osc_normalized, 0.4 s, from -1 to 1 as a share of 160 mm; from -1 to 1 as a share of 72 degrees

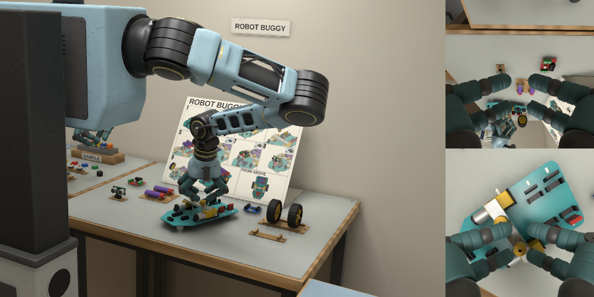R 376 -140 58, 20 14 -97, 58 -81 0, 14, tips 19 -15 109, 19 15 109, -19 15 109, -19 -15 109. L 439 258 131, 0 -41 -91, 100 0 0, 16, tips 19 16 109, 19 -16 109, -19 -16 109, -19 16 109. Base. Camera -739 -737 534, 87 42 -25, 45 -89 4

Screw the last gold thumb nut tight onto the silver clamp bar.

[0.006, 0.001, -0.004, 0.000, 0.001, -0.029, 1.00, 0.000, 0.052, 0.000, 0.000, -0.050, 0.000, 0.000, -0.049, 0.000, 0.000, 0.049, 0.000, 0.000, 0.000, 0.000, 0.000, 0.000, 0.000, 0.70, 0.000, 0.000, 0.000, 0.000, 0.000, 0.000, 0.000, 0.000, 0.000, 0.000, 0.000, 0.000, 0.000, 0.000, 0.000]
